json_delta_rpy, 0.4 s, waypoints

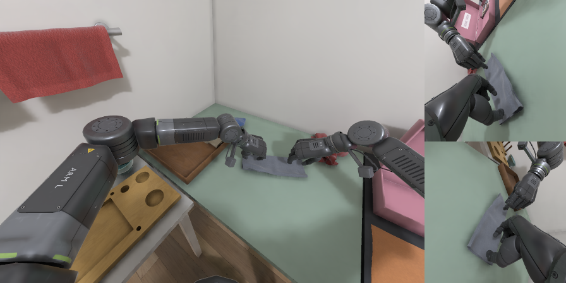R 594 -227 815, 31 1 -95, -2 100 0, 21, tips 15 22 124, 15 72 126, 6 43 74, -10 40 66, -22 39 60. L 589 -53 816, 37 1 -93, -3 100 0, 21, tips 15 -22 125, 15 -72 125, 7 -44 74, -10 -41 66, -22 -39 59. Base. Head 12 32. Camera 171 17 1263, 73 17 -66, 20 -98 -4

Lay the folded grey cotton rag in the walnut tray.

{"right": {"position": {"x": 0.2, "y": 0.5, "z": -18.9}, "rotation": {"roll": 0.2, "pitch": 0.1, "yaw": -0.1}, "grip": 0.21, "thumb": {"thumb_x": 0.2, "thumb_y": 0.4, "thumb_z": 0.8}, "index": {"index_x": -0.1, "index_y": 0.1, "index_z": 0.0}, "middle": {"middle_x": -0.2, "middle_y": 0.1, "middle_z": -0.8}, "ring": {"ring_x": 0.0, "ring_y": -0.1, "ring_z": -0.1}, "little": {"little_x": 0.5, "little_y": 0.1, "little_z": -0.1}}, "left": {"position": {"x": -0.6, "y": 1.0, "z": -18.1}, "thumb": {"thumb_x": 0.2, "thumb_y": 0.1, "thumb_z": 0.0}, "index": {"index_x": -0.1, "index_y": -0.1, "index_z": 0.0}, "middle": {"middle_x": 0.0, "middle_y": -0.1, "middle_z": 0.0}, "ring": {"ring_x": -0.1, "ring_y": 0.6, "ring_z": -0.2}, "little": {"little_x": 0.6, "little_y": 0.0, "little_z": -0.2}}, "base": {"forward": 0.1, "left": 0.1, "turn_left": 0.0}, "head": {"pan": -0.2, "tilt": -0.2}}
